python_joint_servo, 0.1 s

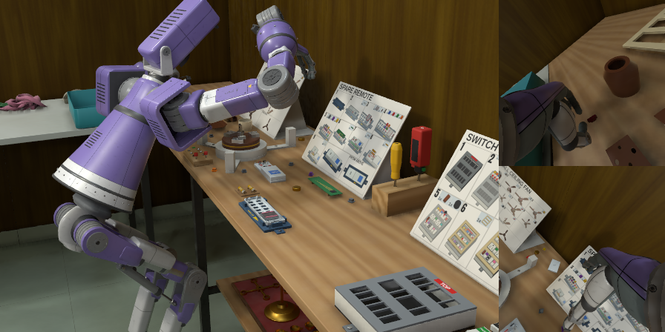R joints 150 58 -72 110 -94 99 -129, 497 -226 309, 0 0 -100, 100 0 0, 96, tips 15 -12 123, 21 106 124, 4 106 125, -13 107 122. L joints 118 77 -88 69 56 -69 69, 516 653 29, 0 0 -100, -35 -94 0, 9, tips 18 -29 107, 18 -63 108, 6 -43 74, -10 -40 67. Torso joints 292. Base. Camera -765 -1706 696, 55 76 -34, 80 -59 -3
right.servo_j([2.614, 1.010, -1.257, 1.916, -1.633, 1.734, -2.258])
right.gripper.move(0.096)
right.move_thumb(0.015, -0.012, 0.123)
right.move_index(0.021, 0.106, 0.124)
right.move_middle(0.004, 0.106, 0.125)
right.move_ring(-0.013, 0.107, 0.122)
left.servo_j([2.067, 1.350, -1.542, 1.210, 0.975, -1.210, 1.212])
left.gripper.move(0.009)
left.move_thumb(0.018, -0.029, 0.107)
left.move_index(0.018, -0.063, 0.108)
left.move_middle(0.006, -0.043, 0.074)
left.move_ring(-0.010, -0.040, 0.067)
torso.move(0.292)
base.move(0.000, 0.000, 0.000)

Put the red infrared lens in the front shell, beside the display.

left.servo_j([2.067, 1.348, -1.542, 1.208, 0.975, -1.211, 1.210])
left.gripper.move(0.007)
left.move_thumb(0.017, -0.031, 0.106)
left.move_middle(0.006, -0.043, 0.075)
left.move_ring(-0.010, -0.040, 0.066)
